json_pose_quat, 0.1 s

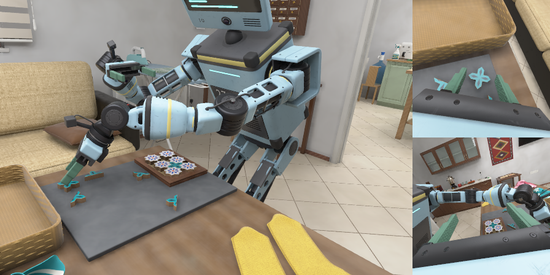R 506 -79 283, -8 99 -7, 100 7 -6, 110. L 792 59 54, 58 -27 -77, -43 -90 -1, 65. Base. Camera 975 820 442, -62 -70 -35, -76 65 6
{"right": {"position": [0.506, -0.079, 0.283], "rotation": [0.514, -0.513, -0.521, -0.448], "gripper": 0.110}, "left": {"position": [0.792, 0.059, 0.054], "rotation": [0.071, 0.919, -0.206, 0.329], "gripper": 0.065}, "base": [0.000, 0.000, 0.000]}

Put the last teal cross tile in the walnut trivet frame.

{"left": {"position": [0.793, 0.059, 0.053], "rotation": [0.070, 0.918, -0.205, 0.331]}}
